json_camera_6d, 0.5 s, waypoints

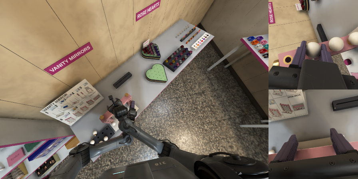R -172 111 720, -43 -12 89, 71 -65 26, 80. L -17 125 804, 9 -75 65, -31 60 74, 35. Base. Head -10 68. Camera 988, 0 -37 -93
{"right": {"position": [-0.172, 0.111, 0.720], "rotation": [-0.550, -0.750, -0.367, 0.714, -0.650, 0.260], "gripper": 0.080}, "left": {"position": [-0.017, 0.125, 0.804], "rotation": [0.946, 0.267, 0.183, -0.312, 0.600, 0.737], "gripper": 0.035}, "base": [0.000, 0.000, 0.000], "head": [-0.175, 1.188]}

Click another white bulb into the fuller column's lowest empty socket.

{"right": {"position": [-0.168, 0.117, 0.723], "rotation": [-0.555, -0.751, -0.358, 0.713, -0.651, 0.260], "gripper": 0.080}, "left": {"position": [-0.034, 0.109, 0.811], "rotation": [0.945, 0.273, 0.180, -0.313, 0.598, 0.737], "gripper": 0.000}, "base": [0.000, 0.000, 0.000], "head": [-0.173, 1.187]}
